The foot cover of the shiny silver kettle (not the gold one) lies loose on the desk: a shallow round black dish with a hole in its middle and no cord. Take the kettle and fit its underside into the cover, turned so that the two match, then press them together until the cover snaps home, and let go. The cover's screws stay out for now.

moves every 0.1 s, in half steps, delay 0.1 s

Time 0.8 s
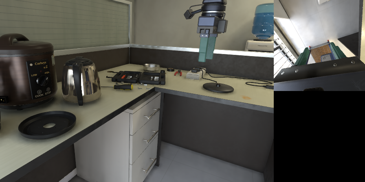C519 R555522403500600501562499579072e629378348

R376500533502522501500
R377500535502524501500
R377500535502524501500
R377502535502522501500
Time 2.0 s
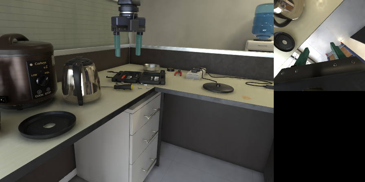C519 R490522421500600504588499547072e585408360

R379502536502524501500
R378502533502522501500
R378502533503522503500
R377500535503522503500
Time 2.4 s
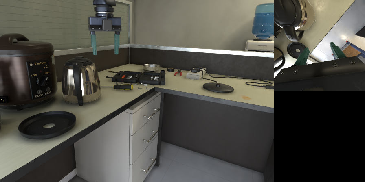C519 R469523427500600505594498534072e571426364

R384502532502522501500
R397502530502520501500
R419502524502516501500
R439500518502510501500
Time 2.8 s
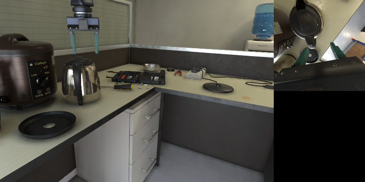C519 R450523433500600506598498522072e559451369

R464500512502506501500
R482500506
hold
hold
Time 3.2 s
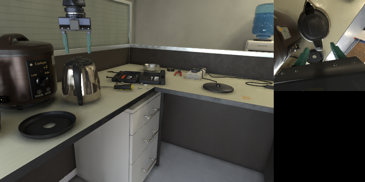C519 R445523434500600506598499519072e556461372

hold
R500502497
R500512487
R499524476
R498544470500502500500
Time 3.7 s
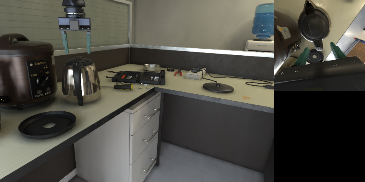C519 R445524433500600506598499519072e556459370

R499564473
R498584483
R498594493
R500588500
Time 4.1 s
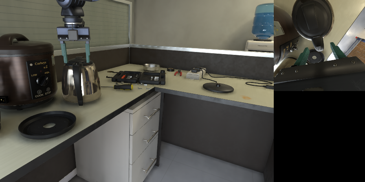C519 R445536429500600506598499519072e555460368

R500570503
R500548503
R500532503
hold
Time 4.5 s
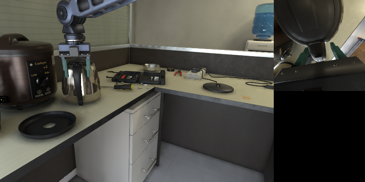C519 R445547429500600506598499519072e553464369

hold
hold
R500500500498500499460
R500500500498500499460
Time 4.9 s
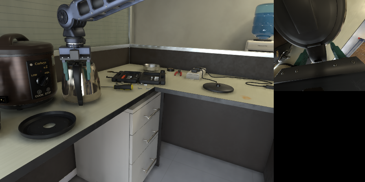C519 R445549430500600506598499519072e553465369

R500502500500500500460
R500500500500500500460
R500498500500500500460
R500498500500500500490
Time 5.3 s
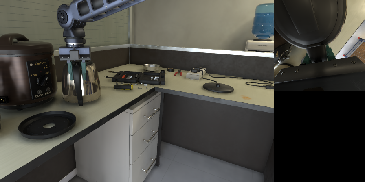C519 R445549430500600506598499519036e553465369

R501498498500500500490
R500500500500500500490
R500498500
R500494500
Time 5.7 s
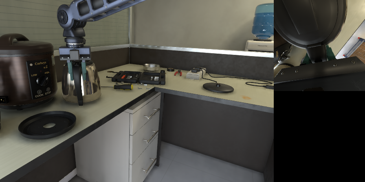C519 R445549430500600506598499519036e553465369

R501486498
R501474498
R498460499499500502500
R499448502
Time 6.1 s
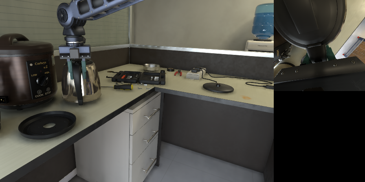C519 R445546429501600504598499519036e554465370

R499438502500500503500
R499444502
R499456502502500501500
R500474500502500501500
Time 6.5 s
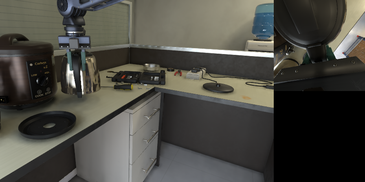C519 R445538429500600502598500519036e555462370

hold
R500492500
R499494502504500501500
hold
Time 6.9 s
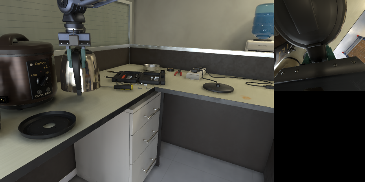C519 R445537429500600502598500519036e555461370

R501494498
R508494483504498501500
R519494467504494501500
R532492441504490501500
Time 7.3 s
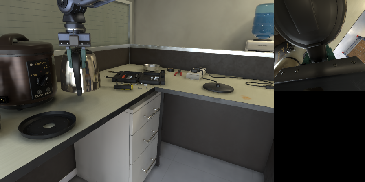C519 R446537427499600502598500520036e556456368

R540490422504486501500
R541490402503484500500
R540492393503484500500
R530494383503482500500
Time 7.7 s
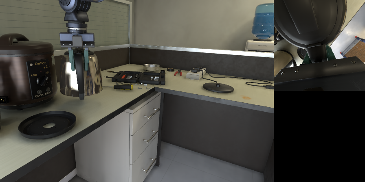C519 R453536411499600503596500529036e561438358

R520494380503482500500
R503496379503482500500
R488498380503482500500
R470500384503482503500
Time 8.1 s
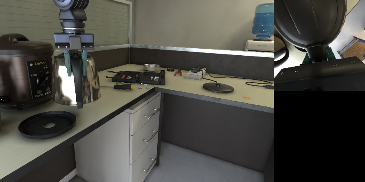C519 R454536390499600503592500539036e563430348

R459502388503482503500
R453502403502484501500
R453502418502486501500
R460502442502490501500
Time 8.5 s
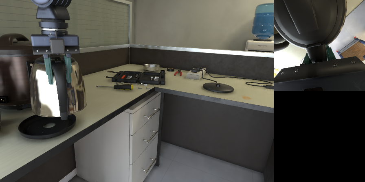C519 R447538373499600502588500548036e559432340

R469498459503492503500
R482496478
hold
hold
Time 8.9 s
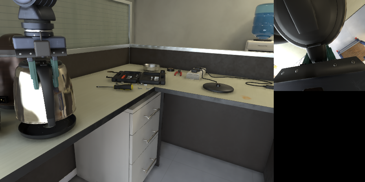C519 R443538367499600502586500551036e557435338

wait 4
R499494502
hold
hold
hold
R501500498
R501508496
R501516496
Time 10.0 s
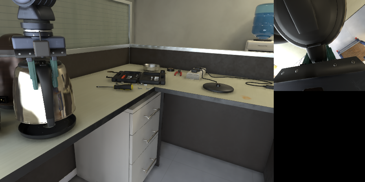C519 R443538367499600502586500551036e557435338

R501522496
R501522498
R501520498
R500514500
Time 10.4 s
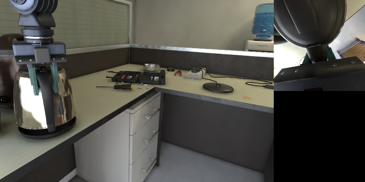C519 R443543366499600502586500551036e556437338

R500510500
R499506502
R500504503
R500504503
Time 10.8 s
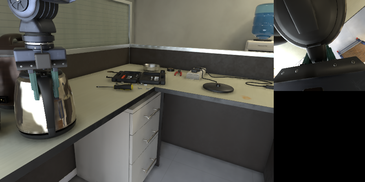C519 R443545366499600502586500551036e556438338

R502506501
R500506500
R500506500
hold
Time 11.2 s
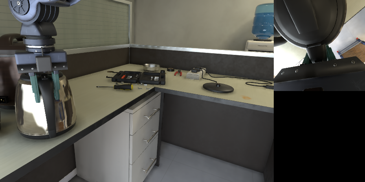C519 R443547366499600502586500551036e555438338

hold
R500494500
R500486500
R500476500
R499470502
R499474502
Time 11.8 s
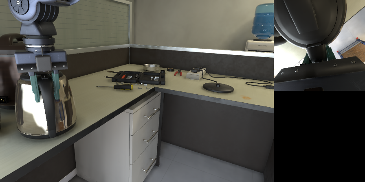C519 R443545366499600502586500551036e556437338

hold
hold
hold
R500502500
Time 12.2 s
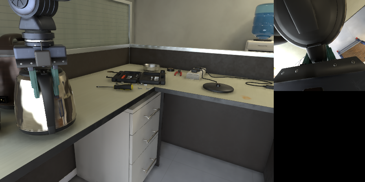C519 R443544366499600502586500551036e556437338

R500512500
R500516500
R500512500
R499504502
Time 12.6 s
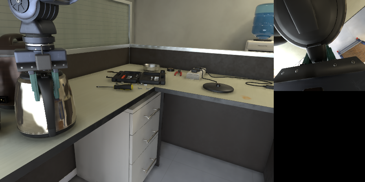C519 R443546366499600502586500551036e556438338

R499504502500500500536
hold
hold
hold
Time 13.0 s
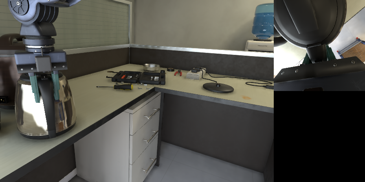C519 R443547367499600502586500551048e555439338

hold
hold
R501498498502500501538
R501484498
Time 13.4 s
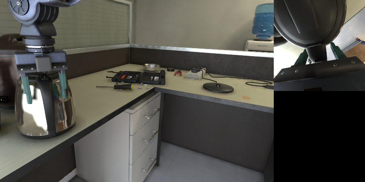C519 R443547366499600502586500551093e555438338

R501464498
R500434500
R501410498
R501390498
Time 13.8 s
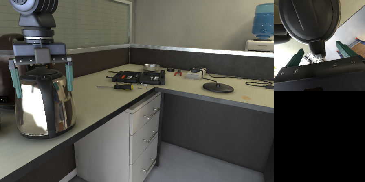C519 R443537366498600503586500551110e558434337

R503384497
R501394498
R501412498
R501446498
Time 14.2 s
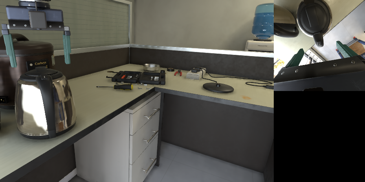C519 R443519366498600503586500551110e562427336

hold
hold
hold
hold
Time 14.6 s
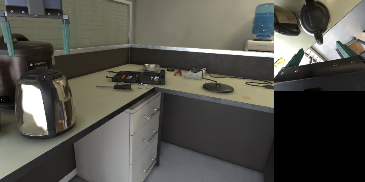C519 R443516366498600503586500551110e563426336

hold
hold
hold
hold
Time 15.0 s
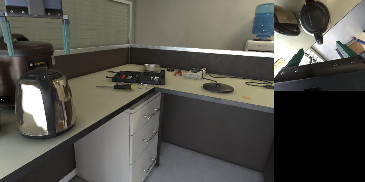C519 R443516366498600503586500551110e563426336

hold
hold
hold
hold
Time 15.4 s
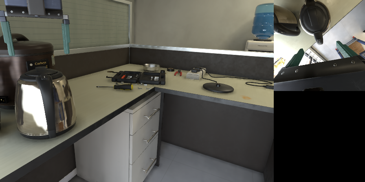C519 R443516366498600503586500551110e563426336

done
